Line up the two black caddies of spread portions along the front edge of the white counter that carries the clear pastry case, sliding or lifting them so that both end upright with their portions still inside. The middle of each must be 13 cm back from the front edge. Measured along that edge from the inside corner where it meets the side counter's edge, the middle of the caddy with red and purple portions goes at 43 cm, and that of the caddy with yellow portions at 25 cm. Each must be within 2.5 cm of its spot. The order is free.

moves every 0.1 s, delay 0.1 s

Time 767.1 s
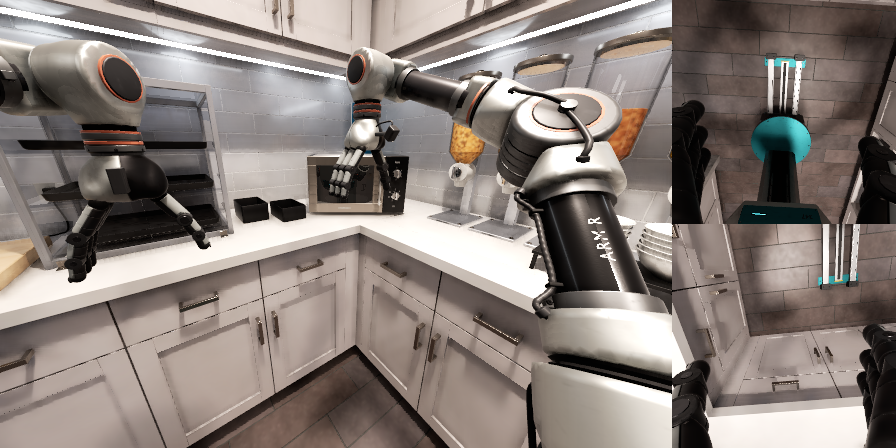C519 R515520382500600500416500445126t500425645i523574647m500574647r477574647e570496329 L424536329500600500584500554126t500576645i523426647m500426647r477426647e404495250

hold
B503500501
B510500503
B520501506
B531501509
B540500512
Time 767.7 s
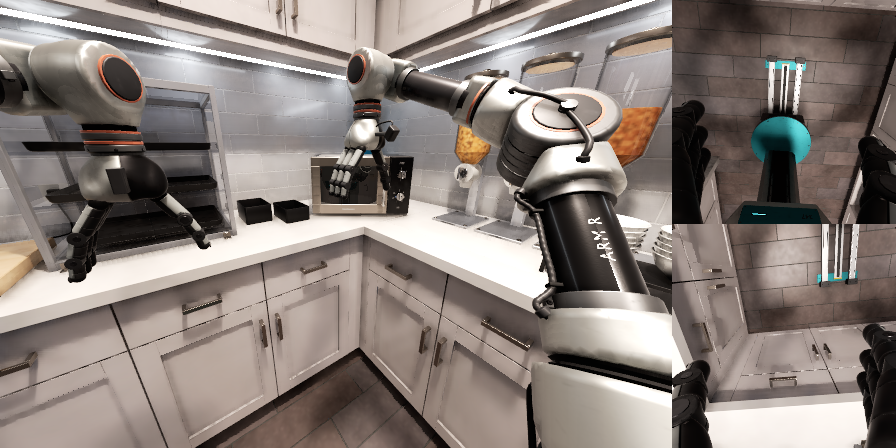C519 R515520382500600500416500445126t500425645i523574647m500574647r477574647e570496330 L424536329500600500584500554126t500576645i523426647m500426647r477426647e403495250

B548500514
B554500516
B560499518
B564498519
B567498520
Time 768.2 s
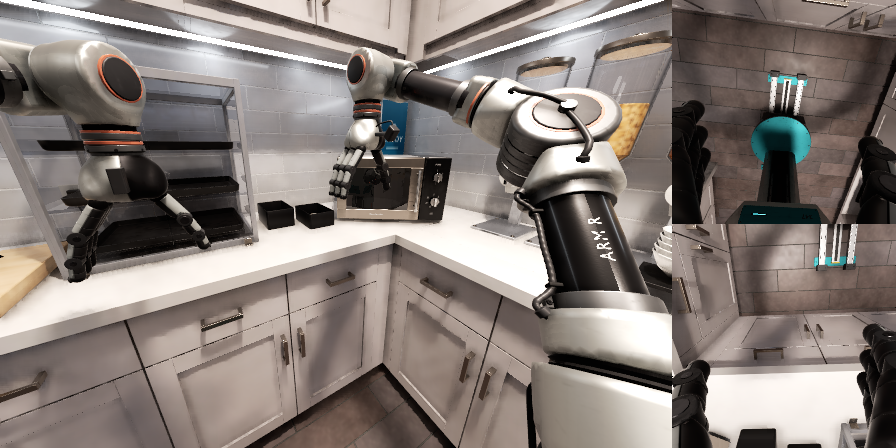C519 R515520382500600500416500445126t500425645i523574647m500574647r477574647e570496330 L424536329500600500584500554126t500576645i523426647m500426647r477426647e404495250

B567496520
B566495520
B564495519
B561493518
B555493517
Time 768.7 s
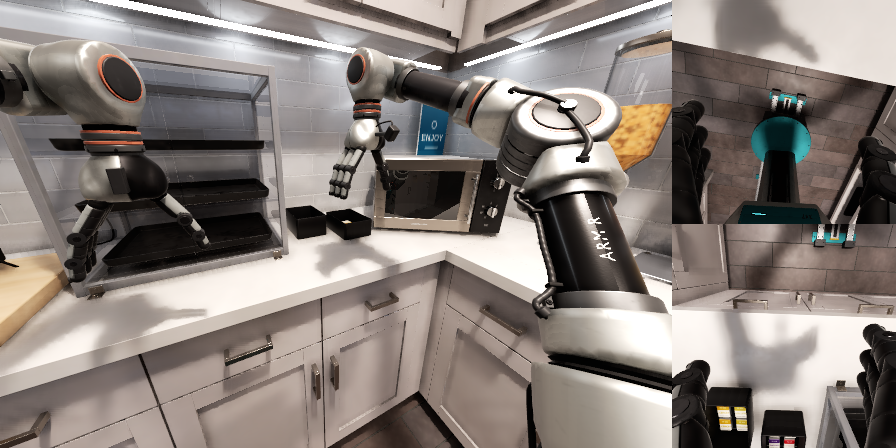C519 R515520382500600500416500445126t500425645i523574647m500574647r477574647e570496329 L424536329500600500584500554126t500576645i523426647m500426647r477426647e404495249

B549494515
B541494512
B532495509
B522497507
B513498504
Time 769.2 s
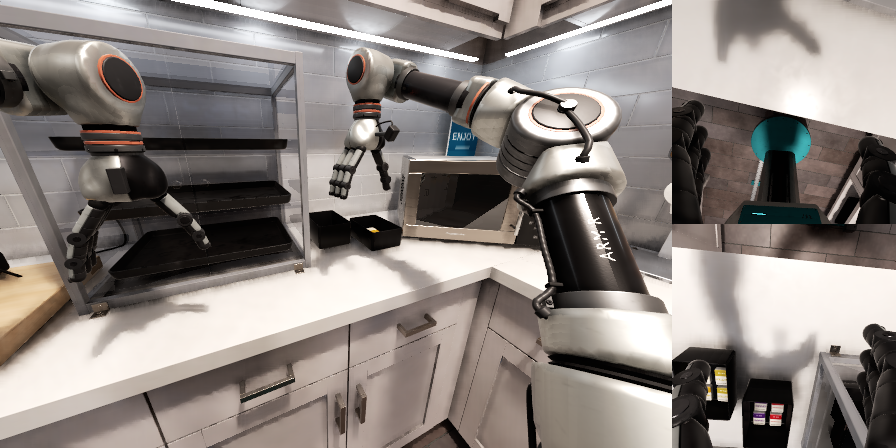C519 R515520382500600500416500445126t500425645i523574647m500574647r477574647e570496329 L424536329500600500584500554126t500576645i523426647m500426647r477426647e404495249

hold
hold
hold
hold
hold
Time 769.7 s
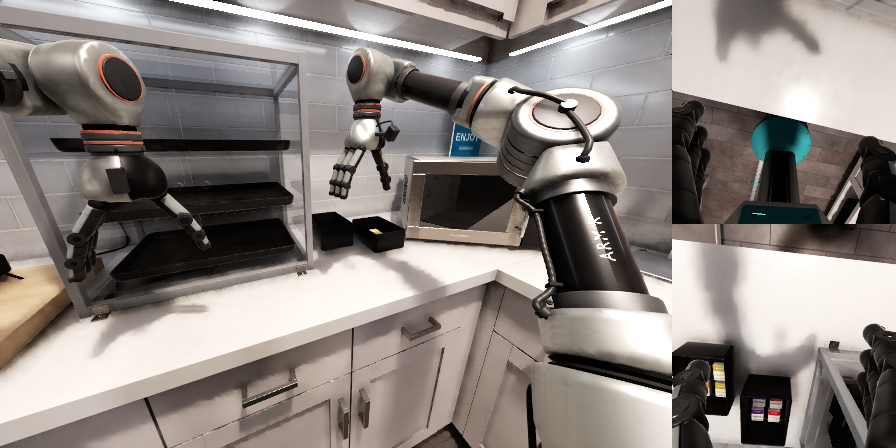C519 R515520382500600500416500445126t500425645i523574647m500574647r477574647e570496330 L424536329500600500584500554126t500576645i523426647m500426647r477426647e403495250

hold
hold
hold
R502502503501497500500t500504500i500496500m500496500r500496500
R504505507501494500500t500510500i500490500m500490500r500490500
R507508511502491499500t500511500i500488500m500488500r500488500
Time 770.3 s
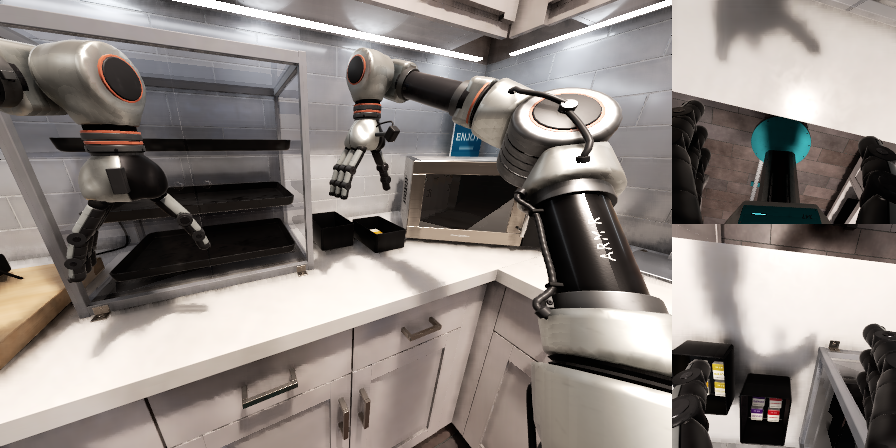C519 R516521383500600501418500443126t500427645i523571647m500571647r477571647e571496330 L424536329500600500584500554126t500576645i523426647m500426647r477426647e404495250

R509510514503487499500t500510499i500489499m500489499r500489499
R511512517503484499500t500508499i500490499m500490499r500490499
R512514519504483499500t500507500i500489500m500489500r500489500
R513515520504482499500t500506500i500488500m500488500r500488500
R513514520504482499500t500507500i500487500m500487500r500487500
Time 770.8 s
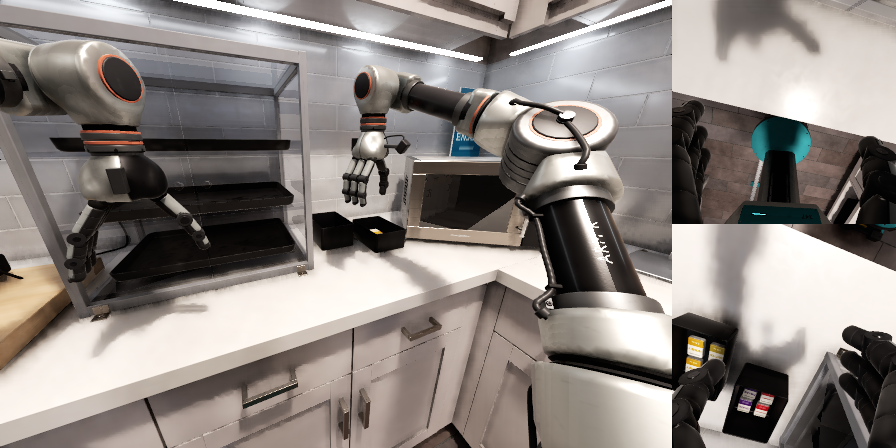C519 R521527392501600506437505423096t500440645i523554646m500554647r477554646e575500332 L424536329500600500584500554126t500576645i523426647m500426647r477426647e404495250

R512514519504482499500t500508500i500488500m500488500r500488500
R512515519504482499500t500509499i500488500m500488500r500488500
R513515519504482499500t500509499i500488500m500488500r500488500
R513516519504483498500t500510500i500488500m500488500r500488500
R512516519505483499500t500510500i500488500m500488500r500488500e510513506
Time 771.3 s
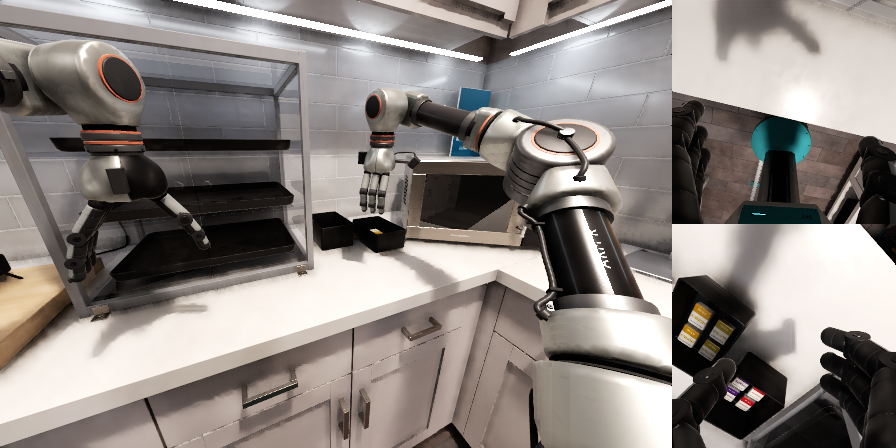C519 R528535403499599513467512406068t500450645i523536647m500536647r477536647e579505335 L424536329500600500584500554126t500576645i523426647m500426647r477426647e404495250

R512516519505482499500t500511500i500488500m500488500r500488500e512515506
R512517519504482499500t500511500i500495500m500495500r500495500
R512518518504482499500t500512500i500495500m500495500r500495500
R511517517504482499500t500512500
R511518517504482499500t500512500
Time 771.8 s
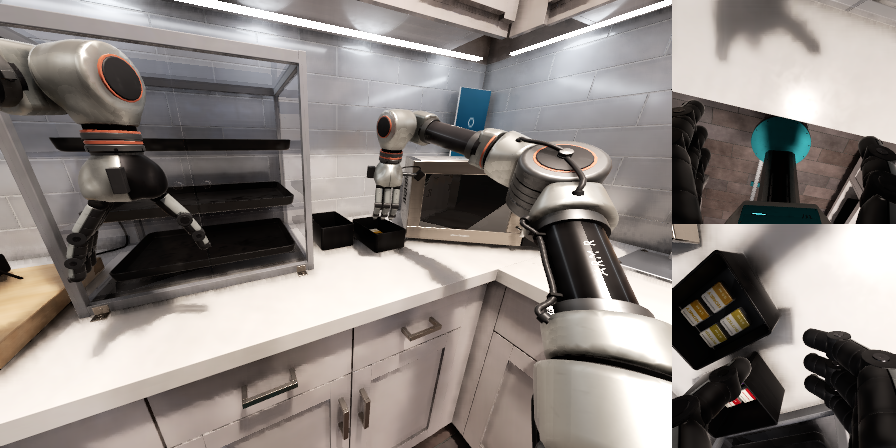C519 R535545413496598520501520402042t500465645i523524647m500524647r477524647e585513338 L424536329500600500584500554126t500576645i523426647m500426647r477426647e404495250

R511519517504482499500t500503500i500498500m500498500r500498500
R511519516505483499500t500509498i500494499m500494499r500494499
R509517514504485499500t500504500i500501500m500500501r500500501
R507513511503488499500t500506498i500498499m500498499r500498499
R505509507502492499500t500501500i500503500m500503500r500503500
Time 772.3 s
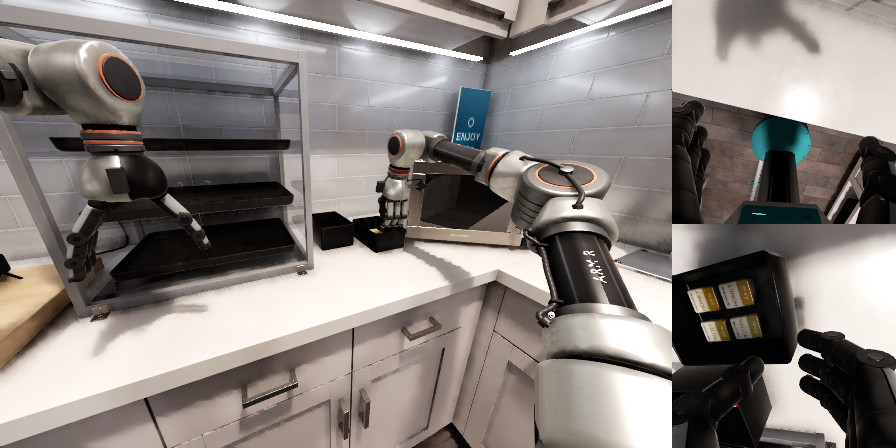C519 R540554422491597524531526409027t500475644i523521646m500520647r477520647e589519339 L424536329500600500584500554126t500576645i523426647m500426647r477426647e404495250

R503506504501495500500t500500501
R501503502501497500500t500499501
hold
hold
R500509499t500502500i500498500m500498500r500498500
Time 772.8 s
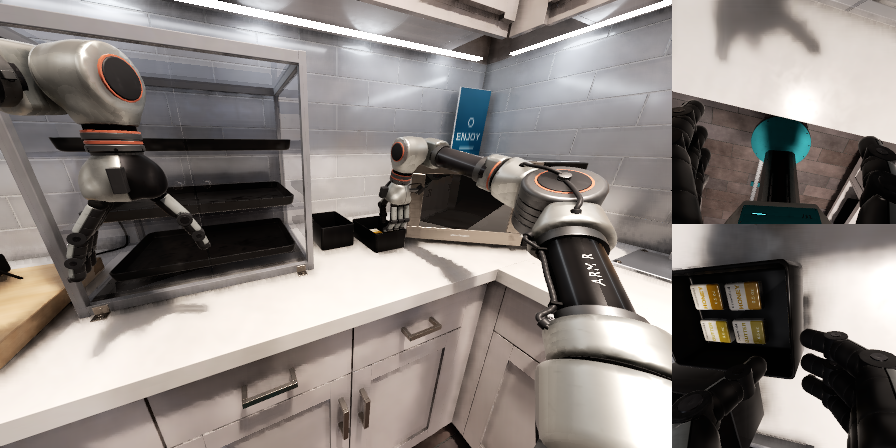C519 R541557423489596525538528412029t500476645i523522646m500522646r477522646e589520340 L424536329500600500584500554126t500576645i523426647m500426647r477426647e404495250

R500519498t500505500i500496500m500496500r500496500
R500526499
R500527499t500505500i500496500m500496500r500496500
R500521499t500505500i500496500m500496500r500496500e506510502
R500513500t500505500m500496500r500496500e504509502
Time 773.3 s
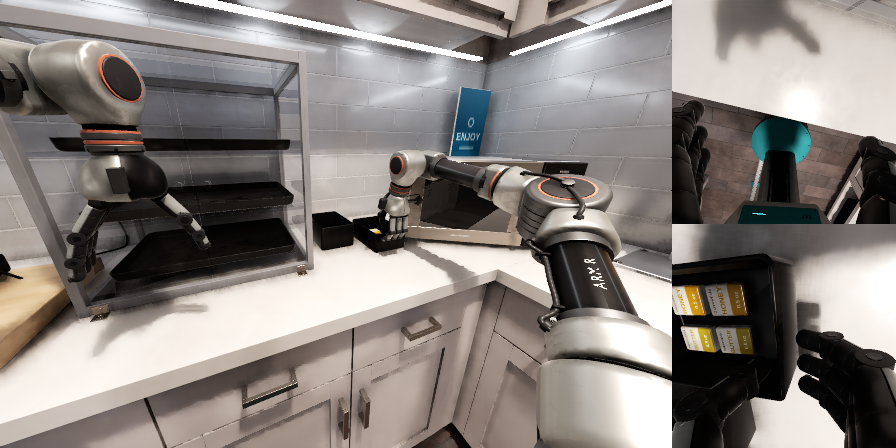C519 R541568423490596525538528412020t500481645i523518646m500518646r477518646e593525340 L424536329500600500584500554126t500576645i523426647m500426647r477426647e404495250

R500506500t500505500i500496500m500496500r500496500
Rt500505500i500496500m500496500r500496500
Rt500505500m500496500r500496500
Rt500505500i500496500m500496500r500496500
Rt500499500i500496500m500496500r500496500
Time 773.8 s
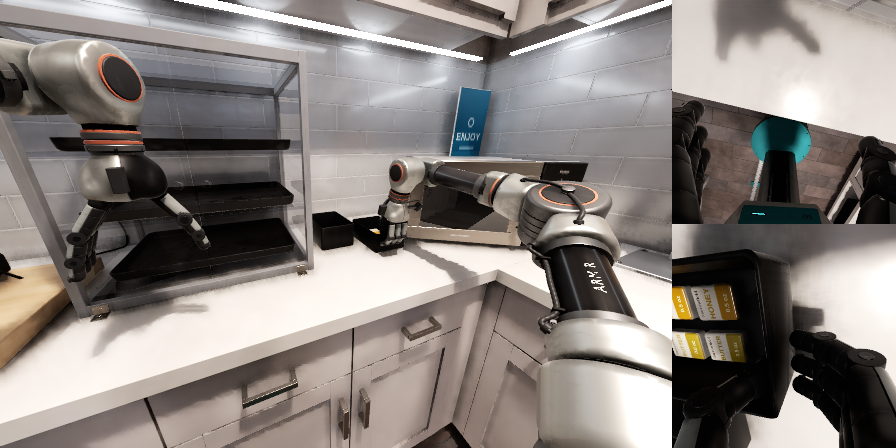C519 R541570423489596526538528412008t500487645i523513646m500513646r477513646e594526340 L424536329500600500584500554126t500576645i523426647m500426647r477426647e404495250

Rt500499500m500496500r500496500
Ri500496500m500496500r500496500
Ri500496500m500496500r500496500
Ri500496500m500495500r500495500
Ri500496500m500501500r500501500
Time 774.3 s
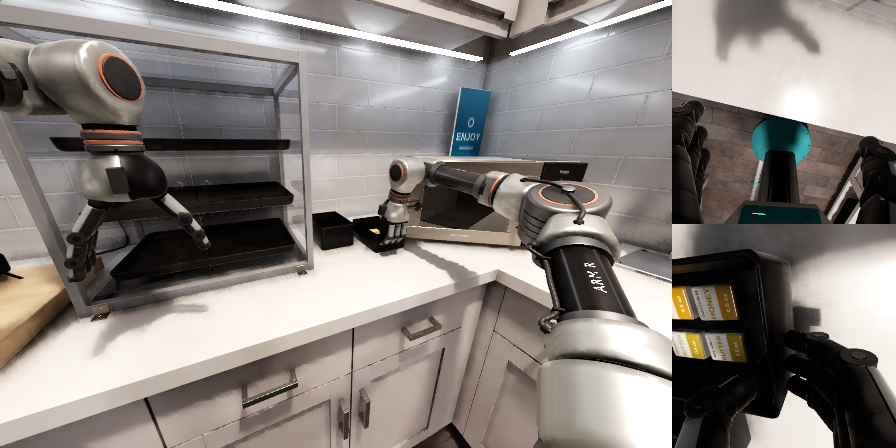C519 R541570423489596525538528412004t500486645i523509646m500508647r477508647e594526340 L424536329500600500584500554126t500576645i523426647m500426647r477426647e404495250

Rt500505498i500499499m500499499r500499499
Rt500513495i500496498m500495498r500495498
Rt500520491i500492496m500490496r500490496
Rt500520490i500491496m500490496r500490496
R500500499i500490495m500489495r500489495
R501500493t500519490
R503500486i500490496
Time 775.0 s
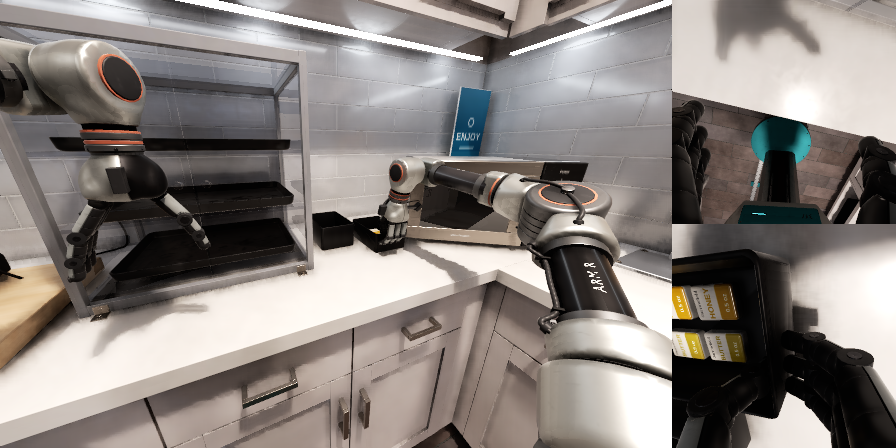C519 R541570422489596525538527412000t500489644i523506646m500506646r477506646e595526339 L424536329500600500584500554126t500576645i523426647m500426647r477426647e404495250

R506500477
R509500468
R510500461
R510500458
R511500457
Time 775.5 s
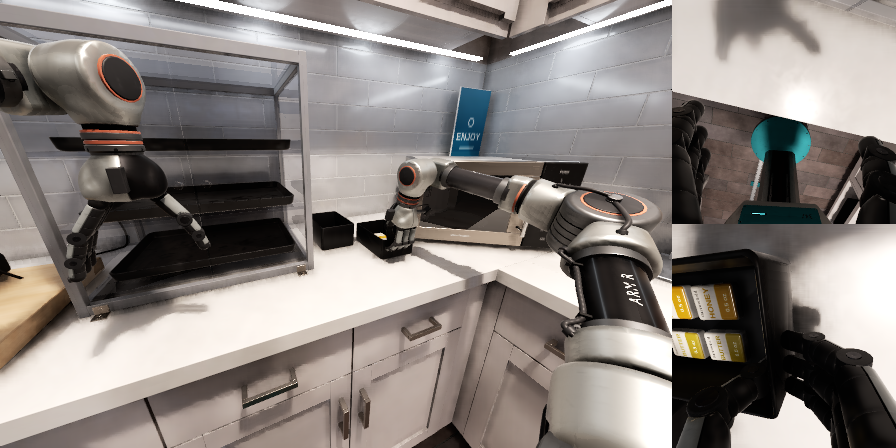C519 R545570406489596526538528412000t500489644i523506646m500506646r477506646e609531331 L424536329500600500584500554126t500576645i523426647m500426647r477426647e404495250

R511500456499501500500e527526485
R510500457
R510500460499500500500
R509500466
R507500473
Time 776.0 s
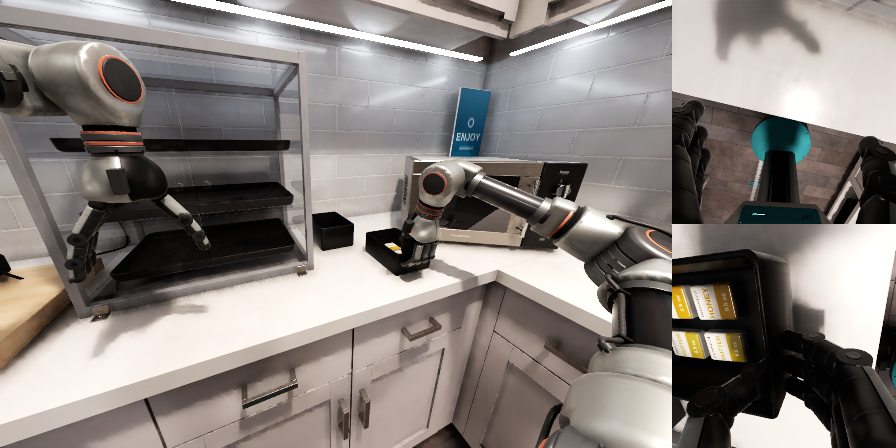C519 R551570383489596526537528412000t500489644i523506646m500506646r477506646e621546324 L424536329500600500584500554126t500576645i523426647m500426647r477426647e403495250

R505500482
R503500489
R501500494
R500500498
hold
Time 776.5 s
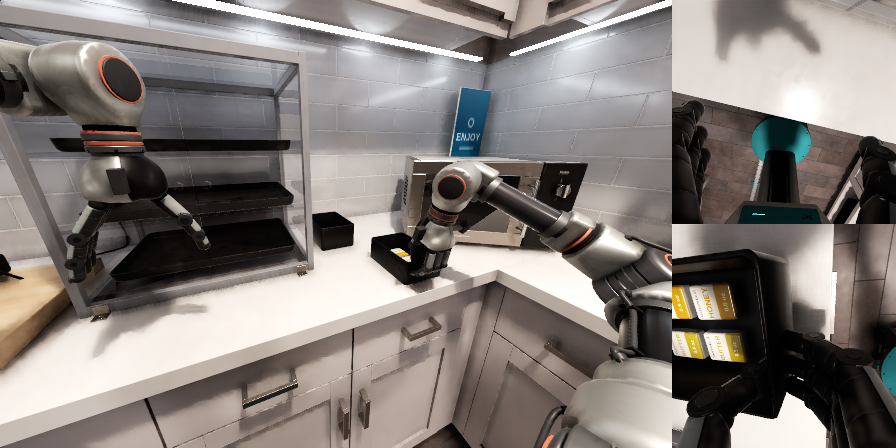C519 R552570376489596526537528411000t500489644i523506646m500506646r477506646e623550323 L424536329500600500584500554126t500576645i523426647m500426647r477426647e404495250

hold
R500499500t500510496i500495498m500495498r500495498
Rt500499500i500499500m500499500r500499500
R500498500i500501500m500501500r500501500
R500497500t500499500i500502500m500502500r500502500
R500492500t500499500i500503500m500503500r500503500
R500485500t500498500i500503500m500503500r500503500
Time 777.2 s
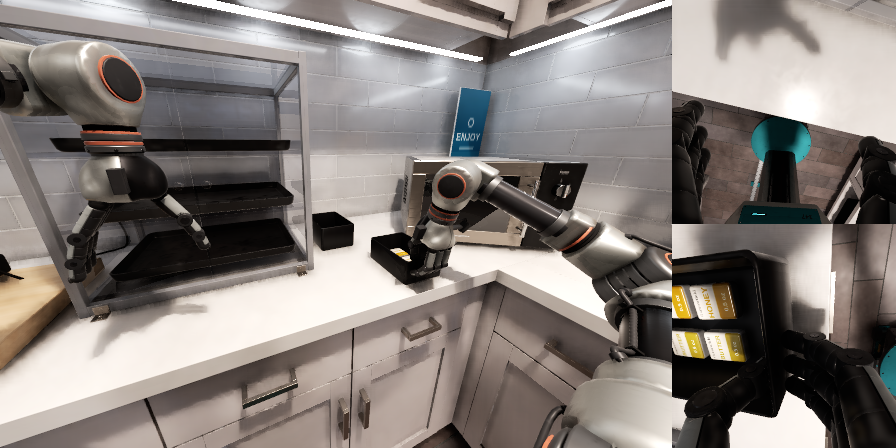C519 R552570376489596525537527411004t500486645i523507646m500507646r477507646e623549323 L424536329500600500584500554126t500576645i523426647m500426647r477426647e404495250

R499476501t500491499i500510500m500510500r500510500
R497469503t500488499i500513500m500513500r500513500
R488466512t500491500r500512500
R479468522t500495500e477457508
R471480530e471462513
